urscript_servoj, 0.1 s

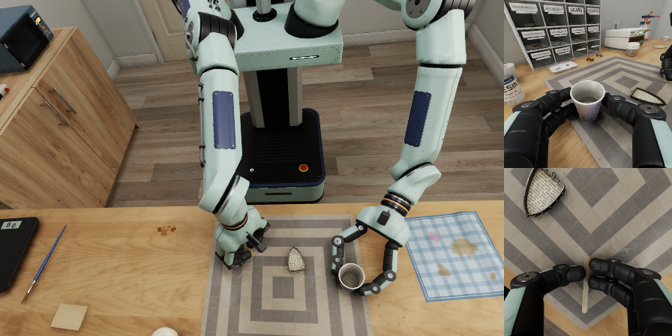R joints -24 90 -50 35 12 79 27, 782 -43 5, 2 1 -100, 70 -72 1, 3, tips 0 -15 158, 15 10 160, -15 11 159. L joints 18 70 -2 75 94 50 -82, 858 205 38, 75 -57 -34, -60 -80 0, 42, tips 0 33 177, 15 -32 178, -15 -30 178. Torso joints 532. Camera 1044 85 744, -57 -14 -81, -5 99 -14
servoj([-0.4210, 1.5662, -0.8708, 0.6194, 0.2034, 1.3816, 0.4697]) # right
rq_move(250) # right
set_thumb([0.000, -0.015, 0.158]) # right
set_index([0.015, 0.010, 0.160]) # right
set_middle([-0.015, 0.011, 0.159]) # right
servoj([0.3187, 1.2209, -0.0328, 1.3148, 1.6323, 0.8722, -1.4228]) # left
rq_move(184) # left
set_thumb([0.000, 0.033, 0.177]) # left
set_index([0.015, -0.032, 0.178]) # left
set_middle([-0.015, -0.030, 0.178]) # left
set_torso([0.532])

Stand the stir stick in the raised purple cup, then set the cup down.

servoj([-0.4212, 1.5663, -0.8701, 0.6221, 0.2030, 1.3819, 0.4687]) # right
rq_move(254) # right
set_thumb([0.000, -0.013, 0.157]) # right
set_index([0.015, 0.008, 0.159]) # right
set_middle([-0.015, 0.009, 0.159]) # right
servoj([0.3179, 1.2179, -0.0329, 1.3168, 1.6323, 0.8714, -1.4212]) # left
rq_move(209) # left
set_thumb([0.000, 0.031, 0.176]) # left
set_index([0.015, -0.030, 0.178]) # left
set_middle([-0.015, -0.029, 0.178]) # left
